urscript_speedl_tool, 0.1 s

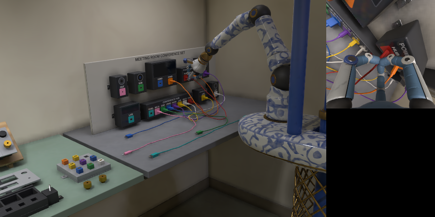R 140 325 1869, -45 71 53, 45 -33 83, 0, tips 0 -10 134, 4 3 130, -9 6 134. Base. Camera 526, -1 26 97, 100 5 0

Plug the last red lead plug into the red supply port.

speedl(in_tool([-0.027, -0.012, -0.036, 0.00, 0.00, 0.00]), a=5)
rq_move(255)
set_thumb([0.000, -0.053, 0.030])
set_index([0.051, 0.032, 0.037])
set_middle([-0.053, 0.031, 0.045])
set_base([0.000, 0.000, 0.00])
